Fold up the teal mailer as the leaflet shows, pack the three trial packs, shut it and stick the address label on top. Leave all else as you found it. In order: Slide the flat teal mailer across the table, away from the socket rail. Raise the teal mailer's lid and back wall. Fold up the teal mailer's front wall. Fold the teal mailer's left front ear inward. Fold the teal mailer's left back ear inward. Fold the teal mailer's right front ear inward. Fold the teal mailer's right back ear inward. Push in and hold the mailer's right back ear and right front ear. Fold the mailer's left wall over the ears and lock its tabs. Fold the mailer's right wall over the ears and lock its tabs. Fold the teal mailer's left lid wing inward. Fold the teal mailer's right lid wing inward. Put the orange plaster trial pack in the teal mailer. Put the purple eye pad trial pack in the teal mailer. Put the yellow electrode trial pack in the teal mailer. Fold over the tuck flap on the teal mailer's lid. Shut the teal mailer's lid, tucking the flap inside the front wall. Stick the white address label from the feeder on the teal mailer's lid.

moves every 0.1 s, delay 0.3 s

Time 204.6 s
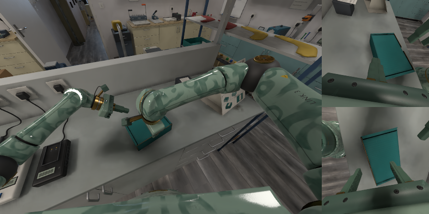C549 R488606313486596523446473580076e566539315 L458611340577562518522500403000e389582263 E495549

R516509548528513506500 L491500482494493516500
R523511559529514506495 L490500479494493517500
R532510562530514506500 L490500478493493517500
R539507559530514506495 L489499479493493516500
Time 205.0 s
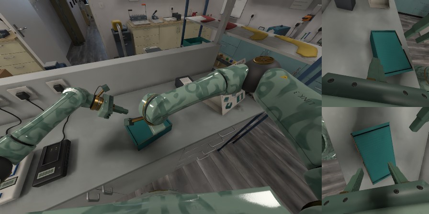C549 R490607320484591539453459578066e567540315 L457611337570569518527498404000e386579263 E495549

R547502553530514506500 L489499478493493516500
R552499548529514505495e526521491 L488499477493493516500
R554497545529514505500e523519490 L488498478493493517500
R554497545527512505495e519516491 L488498478493493517500
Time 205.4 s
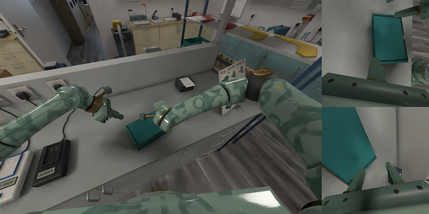C549 R502611346489565575473426561056e575549314 L452611329549585518537497407000e381571262 E495549

R552500546517508503500e518503494 L488498478493493516500
R549504547507503501495e517490497 L488498477492493516500
R547504549e518490495 L490498480492493517500
R545504549500500500494e516496494 L492498484493493516500
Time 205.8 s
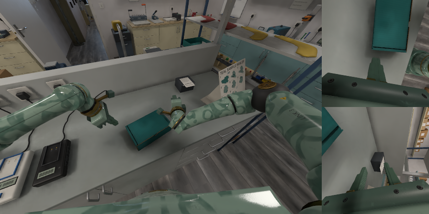C549 R523611366502530595490405530046e584556310 L447610319526596513548499412000e380565264 E495549

R542505546e513503494 L495499491496496510500
R538505542499500500495 L498499497498499504500
R532504534
R524501526
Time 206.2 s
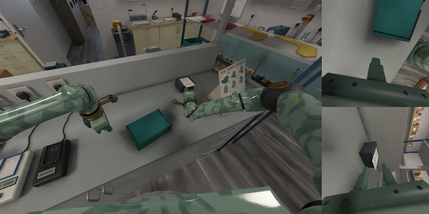C549 R543612387504524597492403524035e591554308 L443610311502600505557503418000e381560270 E495549

R514500514 L500500499
hold
R501500500
hold
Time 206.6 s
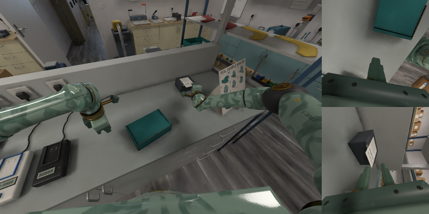C549 R556614403504524597492403525030e592555307 L442609310498600503558504419000e382559271 E495549

hold
hold
hold
hold
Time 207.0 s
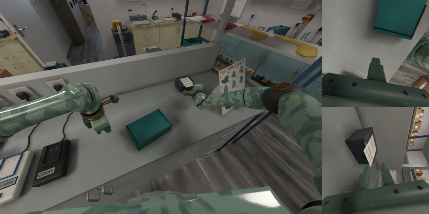C549 R557614404504525597492403525030e592555308 L442609310498600503558504418000e382559271 E495549

hold
hold
hold
hold
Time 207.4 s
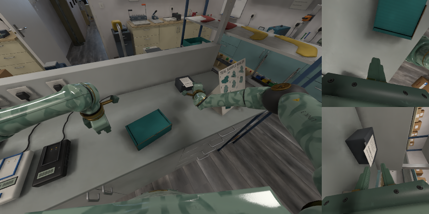C549 R557614404504525597492404525030e592555308 L442609310498600503558504418000e382559271 E495549

hold
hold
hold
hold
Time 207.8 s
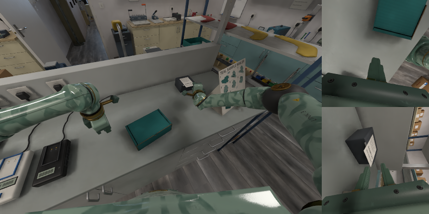C549 R557614404504525597492404525030e592555308 L442609310498600503558504418000e382559271 E495549

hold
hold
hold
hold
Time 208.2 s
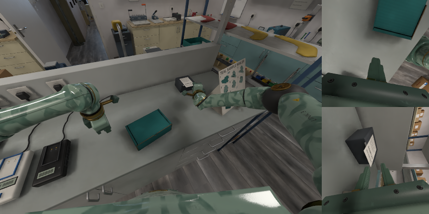C549 R557614404504525597492404525030e592555308 L442609310498600503558504418000e382559271 E495549

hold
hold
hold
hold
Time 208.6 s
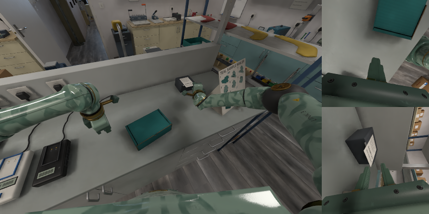C549 R557614404504525597492404525030e592555308 L442609310498600503558504418000e382559271 E495549

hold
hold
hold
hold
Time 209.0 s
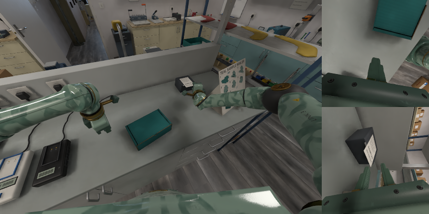C549 R557614404504525597492404525030e592555308 L442609310498600503558504418000e382559271 E495549

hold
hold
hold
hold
